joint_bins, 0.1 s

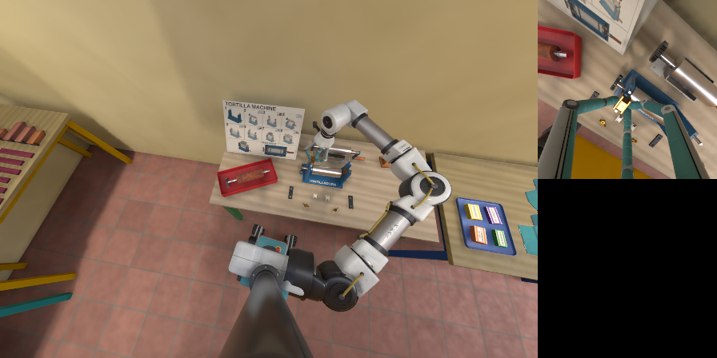R joints 112 33 -106 84 -73 87 -54, 563 -93 198, -4 1 -100, 22 -97 -1, 13, tips 0 -25 199, 3 4 199, -7 4 198. Torso joints 320. Base. Camera 84 9 1019, 34 11 -93, 28 -96 0

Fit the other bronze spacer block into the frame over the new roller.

127 127 128 126 129 129 128 0 128 128 128 128 128 128 128 128 128 128 128 128 128
